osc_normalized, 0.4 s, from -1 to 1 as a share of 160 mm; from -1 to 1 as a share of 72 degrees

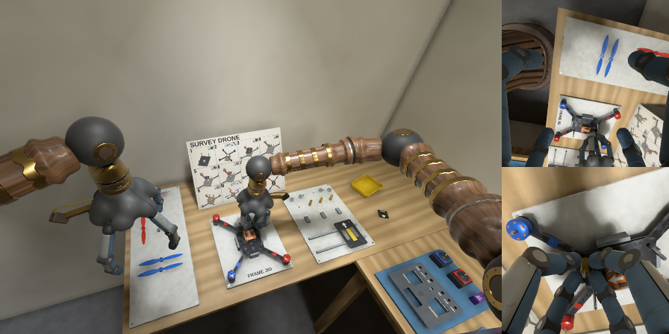R 613 -58 65, 0 0 -100, -50 87 0, 21, tips 0 -21 179, 20 0 179, 0 20 179, -20 0 179. L 495 293 320, 0 0 -100, 54 84 0, 150, tips 0 85 179, 85 0 179, 0 -85 179, -85 0 179. Base. Camera 116 170 852, 68 -28 -68, -33 -94 6

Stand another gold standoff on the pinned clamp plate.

[0.002, -0.020, 0.077, 0.000, 0.000, 0.000, 0.74, 0.000, 0.000, 0.000, 0.000, 0.000, 0.000, 0.000, 0.000, 0.000, 0.000, 0.000, 0.000, 0.000, 0.000, 0.000, 0.000, 0.000, 0.000, -0.54, 0.000, 0.000, 0.000, 0.000, 0.000, 0.000, 0.000, 0.000, 0.000, 0.000, 0.000, 0.000, 0.000, 0.000, 0.000]
